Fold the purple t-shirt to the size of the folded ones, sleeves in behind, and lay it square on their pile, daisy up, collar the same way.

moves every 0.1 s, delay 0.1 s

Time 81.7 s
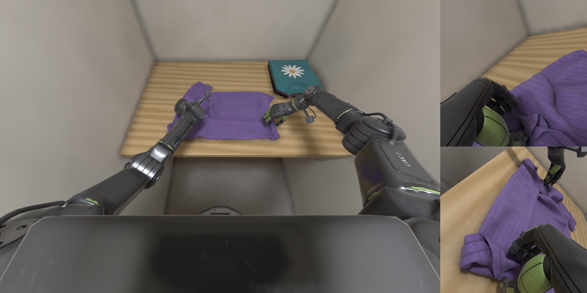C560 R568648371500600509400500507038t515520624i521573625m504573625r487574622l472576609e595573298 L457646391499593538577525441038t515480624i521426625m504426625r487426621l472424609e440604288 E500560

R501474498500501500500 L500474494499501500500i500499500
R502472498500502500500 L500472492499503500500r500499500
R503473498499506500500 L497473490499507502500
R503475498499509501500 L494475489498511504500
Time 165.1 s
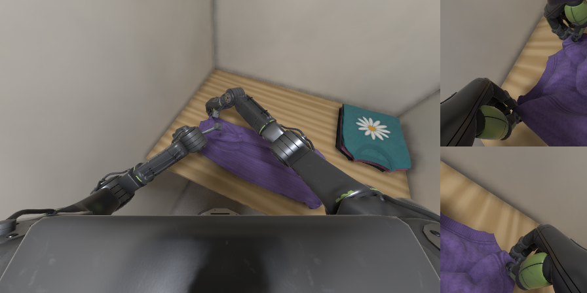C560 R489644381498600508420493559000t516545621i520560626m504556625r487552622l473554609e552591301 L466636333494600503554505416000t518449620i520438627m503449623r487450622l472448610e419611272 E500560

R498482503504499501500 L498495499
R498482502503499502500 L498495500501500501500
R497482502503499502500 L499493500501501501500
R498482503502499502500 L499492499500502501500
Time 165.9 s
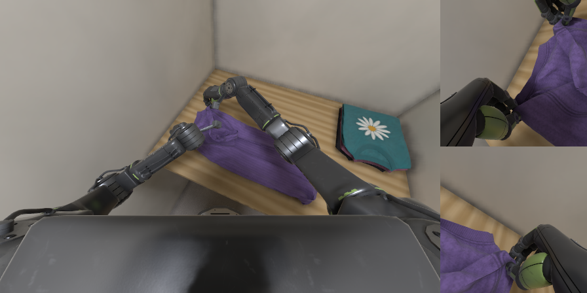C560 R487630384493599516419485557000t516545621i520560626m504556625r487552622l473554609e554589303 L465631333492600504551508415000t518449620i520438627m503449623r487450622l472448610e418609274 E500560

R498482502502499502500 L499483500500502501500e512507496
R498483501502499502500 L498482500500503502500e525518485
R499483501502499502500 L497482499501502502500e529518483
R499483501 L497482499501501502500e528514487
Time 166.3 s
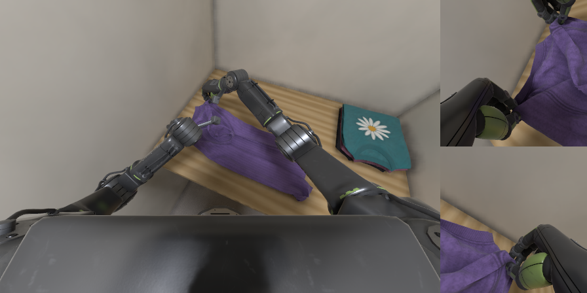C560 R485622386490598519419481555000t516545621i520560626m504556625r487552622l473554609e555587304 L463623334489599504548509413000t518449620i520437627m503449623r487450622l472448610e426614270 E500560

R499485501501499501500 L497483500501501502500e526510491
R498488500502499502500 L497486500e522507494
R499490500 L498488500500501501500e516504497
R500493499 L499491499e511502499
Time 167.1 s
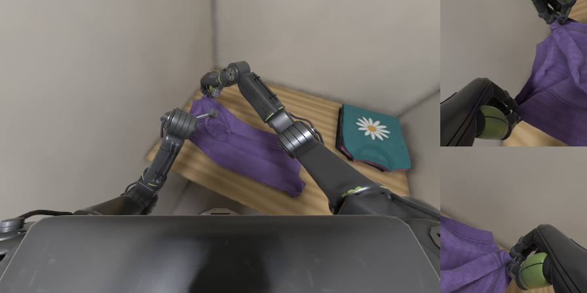C560 R484615387487597521418478553000t516545621i520560626m504556625r487552622l473554609e555585305 L461615334488599505547510412000t518449620i520437627m503449623r487450622l472448610e437618267 E500560

hold
hold
L500499499
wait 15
R501498499
R500496499501500501500 L500496499501501501500e503501500
R499492500 L499493500501501502500e507501500
R499489500501500502500 L499489500501502503500e512500502
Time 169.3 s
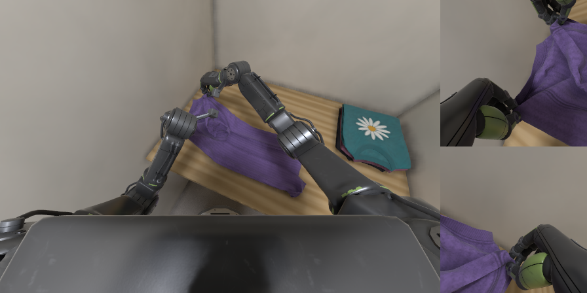C560 R484614387486597522419477553000t516545621i520560626m504556625r487552622l473554609e555585305 L460614334486599506546512412000t518449620i520437627m503449623r487450622l472448610e438618267 E500560

R498485501501499503500 L499485501501502503500e515500503
R498483501501499504500 L498482501501502504500e517499504
R497480502501499504500 L498480502501503506500e516498506
R498479502502499504500 L498480502501503506500e515497507
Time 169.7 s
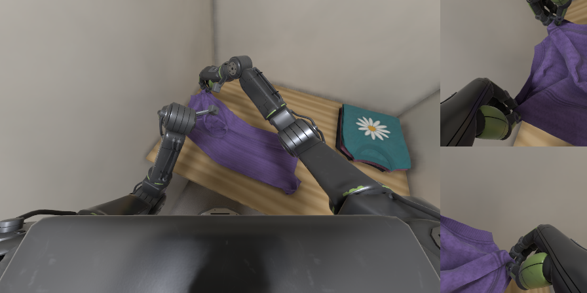C560 R483607388481596523419472552000t516545621i520560626m504556625r487552622l473554609e555583306 L459607335480598508541516410000t518449620i520437627m503449623r487450622l472448610e445617269 E500560

R498479501502500505500 L498480501501503506500e514496507
R498479501502500505500 L498480501502504507500e512496507
R498480501502499505500 L499479501502504507500e510496508
R499480501502499506500t502516493 L499479501502504507500e508494510
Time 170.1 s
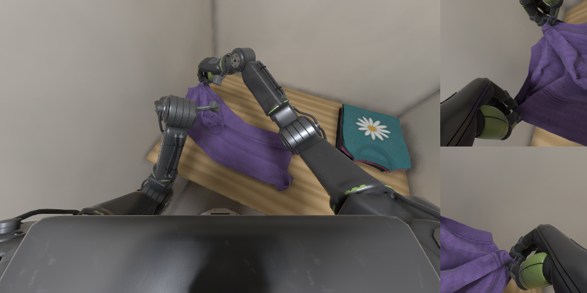C560 R481598389474593525421464550000t516545621i520560626m504556625r487552622l473554609e555582307 L458598336471595511535521409000t518449620i520437627m503449623r487450622l472448610e450616272 E500560

R499479501502499506500 L499479501502504508500e506494510
R500480501503499507500 L500480501502505509500e503494510
R500480500503498508500 L500481500502506510500e499494510
R501483500503498509500 L501483499502506512500
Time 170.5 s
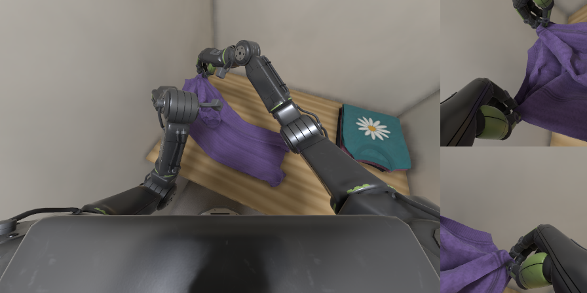C560 R481590390464589528425454547000t516546621i520560626m504556625r487552622l473554609e556582307 L457590337460590516524527407000t518449620i520437627m503449623r487450622l472448610e451613276 E500560

R501484500503498509500 L502485499502507513500
R503490498503498509500r500499500 L503490498502506512500
R506496496502498509500 L506496496502505510500
R512501494500498507500 L511501494502503506500
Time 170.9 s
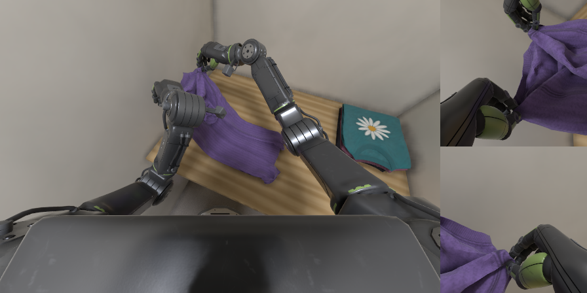C560 R482585390451582530430443543000t516546621i520561626m504556625r487552622l473554609e558585305 L458585337447581523510533406000t518449620i520437627m503449623r487450622l472448610e448612278 E500560

R516504492499498504500 L516504492
R517505491499498502500 L518506491501500501500
R518506492500498502500i500483494 L518507491
R517507492499499502500 L517507492
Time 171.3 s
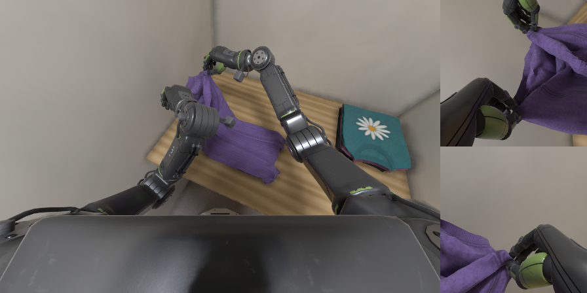C560 R489588387446580527432440542000t517546621i520561626m504556625r487551622l473554609e563589302 L465588334445579525509535407000t518449620i520437627m503449623r487450622l472448610e451614275 E500560

R516508492499499501500 L516508492500500500500
R514507492499499501500 L514508492
R512506493500499501500 L512507493500501501500
R508505495500499501500 L508505495
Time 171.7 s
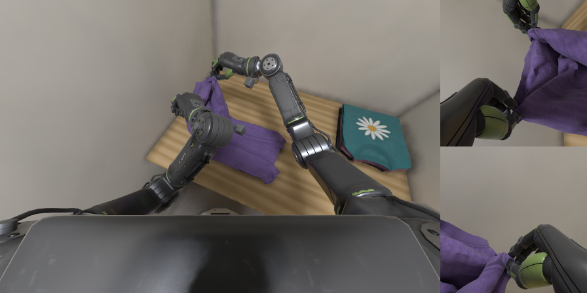C560 R495591384444579526433439541000t517546621i521560626m504556625r487551622l473554609e567593299 L472591331444579525508535407000t518449620i520437627m503449623r487450622l472448610e454615272 E500560

R505503496 L505503496500500500500
L502501498
L500500499
hold
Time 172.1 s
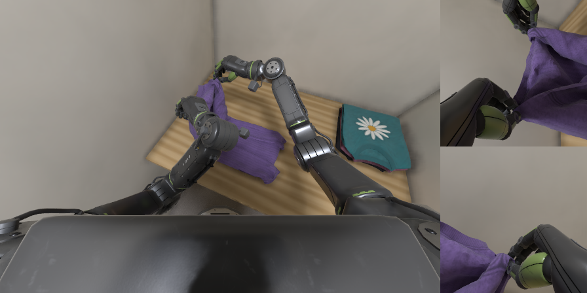C560 R497592383444579525433439541000t517546621i521560626m504556625r487551622l473554609e568594298 L473593331444579525508535407000t518449620i520437627m503449623r487450622l472448610e454615272 E500560

R500499499
hold
hold
L499499498
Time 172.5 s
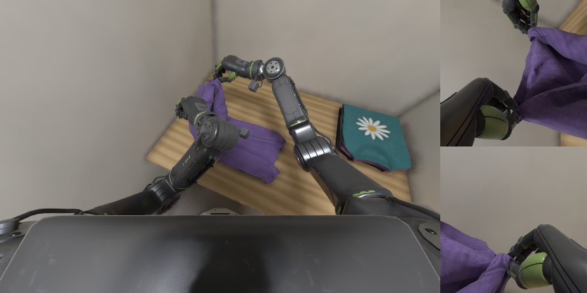C560 R497593383444579525433439541000t517546621i521560626m504556625r487551622l473554609e568594298 L473593331444579525508535407000t518449620i520437627m503449623r487450622l472448610e454615272 E500560

hold
hold
L499499499
hold
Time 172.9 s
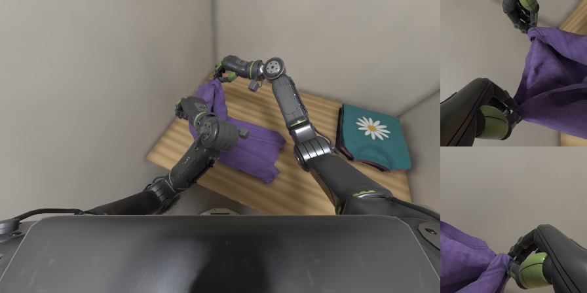C560 R497593383444579525433439541000t517546621i521560626m504556625r487551622l473554609e568594298 L473593331444579525508535407000t518449620i520437627m503449623r487450622l472448610e454615271 E500560

hold
hold
hold
hold
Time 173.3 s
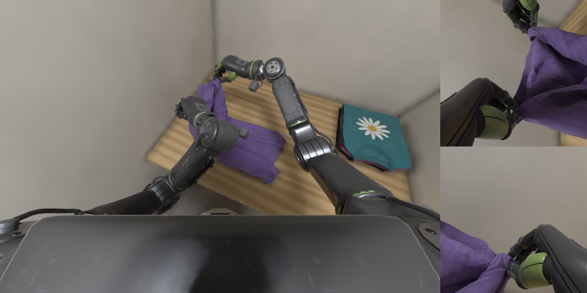C560 R497593383444579525433439541000t517546621i521560626m504556625r487551622l473554609e568594298 L473593331444579525508535407000t518449620i520437627m503449623r487450622l472448610e454615271 E500560

hold
hold
hold
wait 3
R500501499 L500501499e496499502
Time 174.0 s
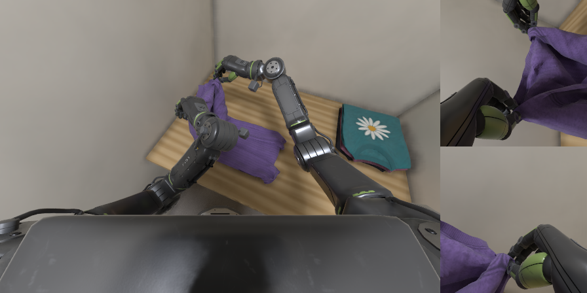C560 R497593383444579525433439541000t517546621i521560626m504556625r487551622l473554609e568594298 L473593331444579525508535407000t518449620i520437627m503449623r487450622l472448610e454615271 E500560

R501503500 L500504499e494499502
R502506501 L501507499e494501500
R503509502 L501510499500500499500e494502499
R503512502 L502512499e495502496
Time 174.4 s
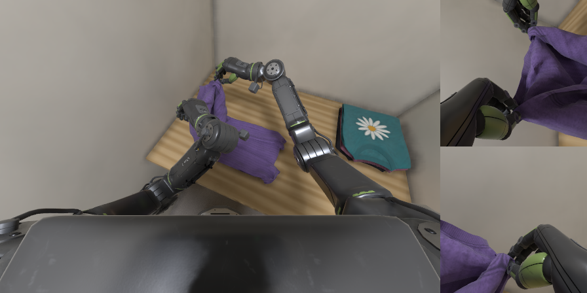C560 R498596384444579525433439541000t517546621i521560626m504556625r487551622l473554609e568594298 L474596331444579525508535407000t518449620i520437627m503449623r487450622l472448610e451616271 E500560

R504513503 L502513500499500499500
R504513503 L503514500499500498500
R504514503 L503514499
R504512502 L502512499500500499500
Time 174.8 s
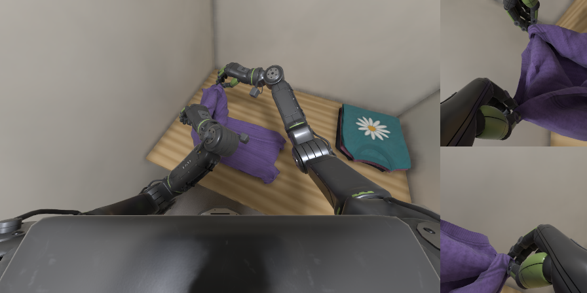C560 R500602386444579525433439541000t517546621i521560626m504556625r487551622l473554609e567595297 L475602331446580524509534406000t518449620i520437627m503449623r487450622l472448610e450618268 E500560

R504510501 L502510499e502504490
R502507501 L501507499500500499500e503503491
R501505501 L501505499
hold
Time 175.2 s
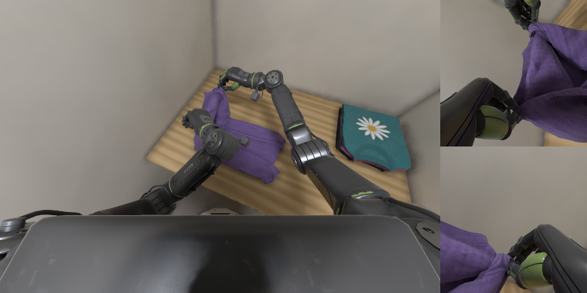C560 R501606387444579525433439541000t517546621i521560626m504556625r487551622l473554609e566595297 L476606331446581524509534406000t518449620i520437627m503449623r487450622l472448610e451619265 E500560

hold
hold
hold
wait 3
L499500499 B499497500
